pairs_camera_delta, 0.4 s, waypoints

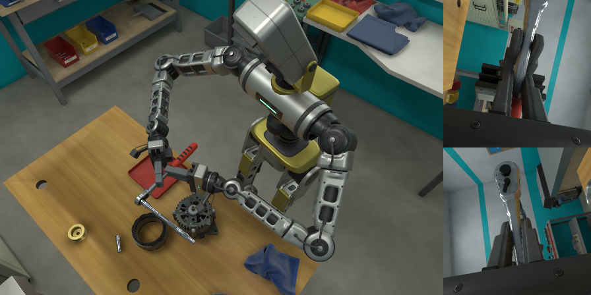R -191 105 958, 15 80 -58, 2 58 81, 13. L -163 75 979, -96 -24 17, -1 -57 -82, 13. Base. Camera 1176, 0 -58 -82

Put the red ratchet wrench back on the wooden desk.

R: position x=+0 y=-2 z=+0 rotation rx=-0.5 ry=+0.3 rz=+0.4 grip=-13 | L: position x=+0 y=-3 z=+0 rotation rx=+0.0 ry=-0.2 rz=+0.1 grip=-12 | base forward=-23 left=+2 turn_left=-9.1
